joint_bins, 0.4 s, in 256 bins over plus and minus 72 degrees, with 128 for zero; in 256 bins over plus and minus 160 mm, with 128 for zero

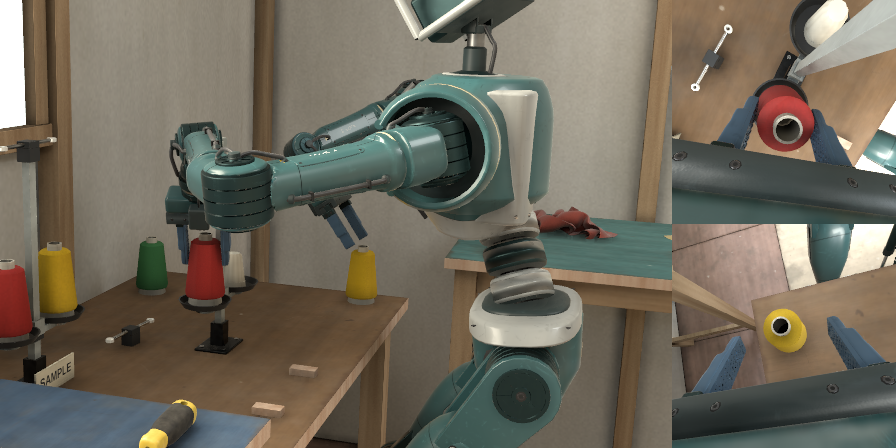R joints 97 63 -114 113 -67 95 -132, 287 -286 134, -57 2 -82, 2 100 1, 90. L joints 77 51 -77 113 89 -76 -15, 434 138 175, 8 -33 -94, -97 -25 1, 55. Torso joints 353. Base. Camera -166 1551 550, 25 -95 -20, -96 -27 4

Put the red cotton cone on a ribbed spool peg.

128 128 128 128 128 128 128 210 127 128 127 127 127 129 127 104 128 128 128 128
